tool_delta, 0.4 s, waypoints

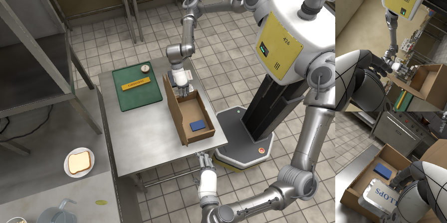R 40 1057 703, 0 100 0, 28 0 -96, 51, tips 13 17 134, 25 84 136, 7 84 135, -12 84 131. L 89 914 224, -31 74 60, -23 55 -80, 92, tips 10 3 134, 25 -106 135, 6 -106 135, -11 -106 131. Base. Camera 1190, -4 88 47, 100 5 0

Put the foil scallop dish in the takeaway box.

R491574514499499500486t500521496i499489499m500494499r500497500 L500502499500500500499t500500500m500500500r500500500 B500500500
